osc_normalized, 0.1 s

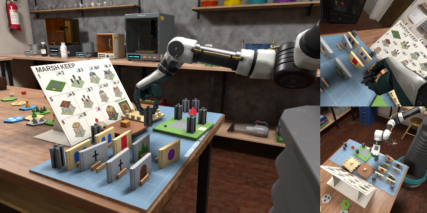R 484 -490 128, 0 0 -100, 99 15 0, 19, tips 15 29 124, 24 63 125, 6 63 125, -11 42 56, -22 42 51. Base. Camera 224 235 357, 28 -92 -27, -96 -29 0

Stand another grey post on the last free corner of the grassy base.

[-0.004, -0.029, -0.002, -0.003, 0.001, -0.021, 0.91, 0.000, 0.000, 0.000, 0.000, 0.000, 0.000, 0.000, 0.000, 0.000, 0.000, 0.000, 0.000, 0.000, 0.000, 0.000, 0.000, 0.000, 0.000]
